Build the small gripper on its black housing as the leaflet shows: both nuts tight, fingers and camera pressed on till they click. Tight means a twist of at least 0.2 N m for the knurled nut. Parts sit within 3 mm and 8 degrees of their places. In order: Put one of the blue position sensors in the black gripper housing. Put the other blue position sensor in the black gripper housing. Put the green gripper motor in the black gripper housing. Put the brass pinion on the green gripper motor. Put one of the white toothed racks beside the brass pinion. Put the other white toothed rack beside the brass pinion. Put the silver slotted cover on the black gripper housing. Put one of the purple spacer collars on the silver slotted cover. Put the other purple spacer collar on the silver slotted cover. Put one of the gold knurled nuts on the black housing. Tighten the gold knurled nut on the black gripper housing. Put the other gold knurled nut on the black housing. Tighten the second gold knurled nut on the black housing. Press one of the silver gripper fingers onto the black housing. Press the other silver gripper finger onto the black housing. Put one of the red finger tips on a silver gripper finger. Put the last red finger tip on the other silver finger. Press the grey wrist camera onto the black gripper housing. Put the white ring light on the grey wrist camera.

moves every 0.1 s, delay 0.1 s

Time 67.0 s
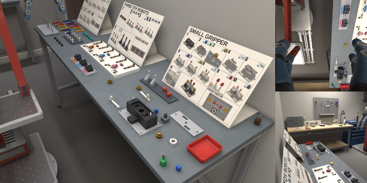C534 R405570503500600500584500554126t518426647i518574647m482574647r482426647e361485422

hold
B500500504
B500500514
B500500528
B500500543
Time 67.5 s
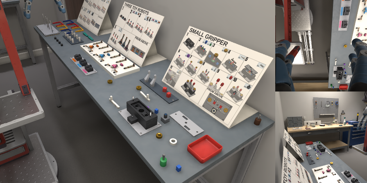C534 R404570505500600500583500556126t518426647i518574647m482574647r482426647e362485422

B500500556
B500500566
B500500573
B500500577
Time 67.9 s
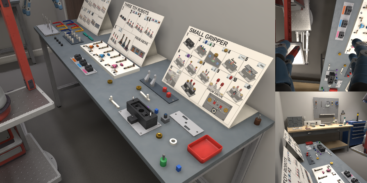C534 R396570519500600500572500569126t518426647i518574647m482574647r482426647e368485429

B500500579
B500500578
B500500573
B500500566
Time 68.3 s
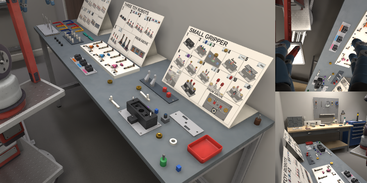C534 R383570535500600500556500583126t518426647i518574647m482574647r482426647e374485441

B500500556
B500500544
B500500530
B500500515
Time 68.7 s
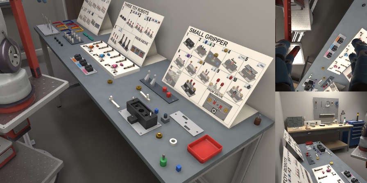C534 R372570543500600500543500591126t518426647i518574647m482574647r482426647e378485450

hold
hold
hold
hold
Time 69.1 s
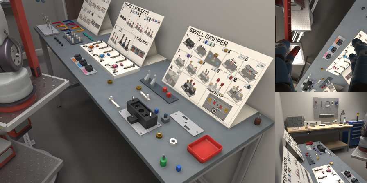C534 R371570544500600500541500591126t518426647i518574647m482574647r482426647e378485452

R508494502t500502500i500498500m500498500r500502500
R517488504t500506500i500494500m500494500r500506500
R531479506t500509500i500491500m500491500r500509500
R543474506t500510500i500490500m500490500r500510500
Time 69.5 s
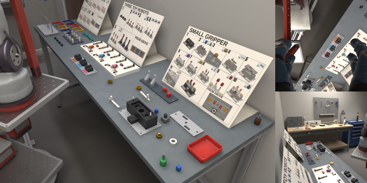C534 R375567545500600500541500591123t518431647i518569647m482569647r482431647e379485452

R554474501500501500500t500509500i500490500m500490500r500510500
R559480493t500507500i500490500m500490500r500510500
R561487484t500506500i500489500m500489500r500511500
R561493477500501499500t500505500i500489500m500489500r500511500
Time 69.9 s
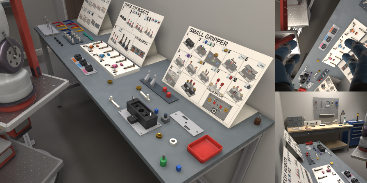C534 R397557545499600500542500591098t518442647i518556647m482556647r482444647e381485452

R560498473t500506500i500489500m500489500r500511500
R560500471t500507500i500489500m500489500r500511500
R560501470t500508500i500489500m500489500r500511500
R559502469499501500500t500508500i500489500m500489500r500511500
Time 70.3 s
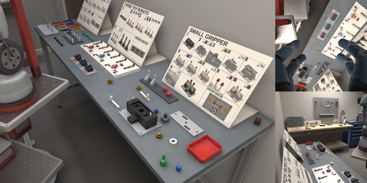C534 R422556534499600501543500590077t518450647i518543647m482543647r482457647e383484447

R558506468t500509500i500489500m500489500r500511500
R557509467500501500500t500509500i500488500m500488500r500512500
R555513464501501501500t500509500i500488500m500488500r500512500
R553517463501501502500t500509500i500488500m500488500r500512500
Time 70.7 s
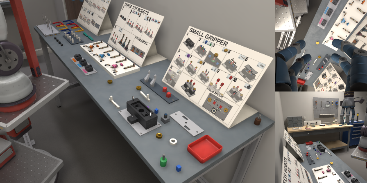C534 R445559521498600501544500590052t518461647i518530647m482530647r482470647e386484447

R550522462501500503500t500510500i500494500m500494500r500506500
R547525460501500503500t500511499i500495499m500495499r500505499
R544530459502501504500t500511499
R541533458503501505500t500506500
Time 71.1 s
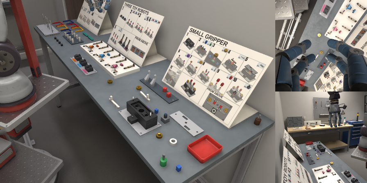C534 R466567505493600504544500590031t518474647i518521647m482521647r482479647e393485449

R539535458503501506500t500504500
R538536458502501506500t500502499i500495499m500495499r500505499
R537537458502500505500t500508497i500487496m500487496r500513496
R537537458503500505500t500501500i500499500m500499500r500501500
